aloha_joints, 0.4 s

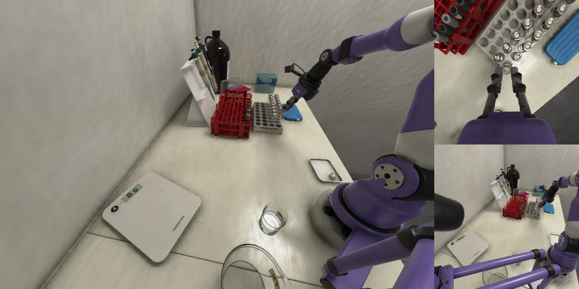R joints 37 19 100 -17 42 -23, 348 -185 126, 37 0 -93, 0 -100 0, 16. Camera 69 352 413, 61 -42 -67, -57 -82 0
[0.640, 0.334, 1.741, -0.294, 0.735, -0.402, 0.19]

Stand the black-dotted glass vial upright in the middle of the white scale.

[0.512, 0.079, 1.964, -0.296, 0.762, -0.359, 0.00]
